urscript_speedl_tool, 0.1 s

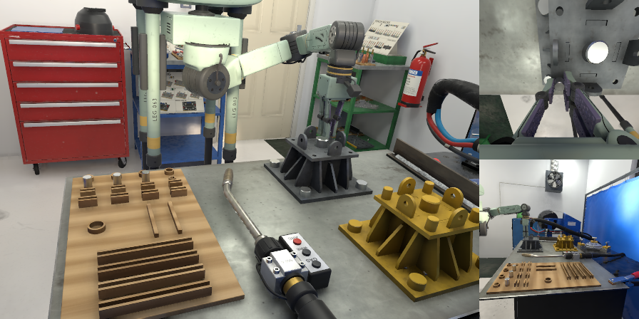R 268 303 927, 0 100 0, -93 0 -35, 16. Base. Camera 432, 3 40 91, 100 -8 0

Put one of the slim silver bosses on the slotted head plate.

speedl(in_tool([0.000, 0.000, 0.005, 0.00, 0.00, 0.00]), a=5)
rq_move(194)
set_base([0.000, 0.000, 0.00])
